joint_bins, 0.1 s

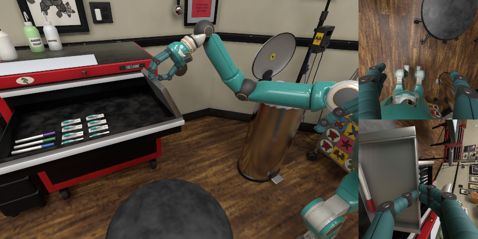R joints 63 76 40 82 63 -89 -11, 634 -601 865, 82 1 -57, 57 1 82, 0, tips 0 -8 144, 12 7 146, -12 7 146. L joints 158 34 -69 85 -62 106 2, 433 -75 885, 0 0 -100, 0 -100 0, 126, tips 0 75 145, 12 -74 147, -12 -74 147. Torso joints 158. Camera 834 -2 1105, -37 -74 -56, -90 44 2

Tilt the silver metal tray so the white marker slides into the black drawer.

126 125 138 116 129 139 110 0 128 128 128 128 128 128 128 128 128 128 128 128 128 128 128 128 255 128 128 128 128 128 128 128 128 128 128
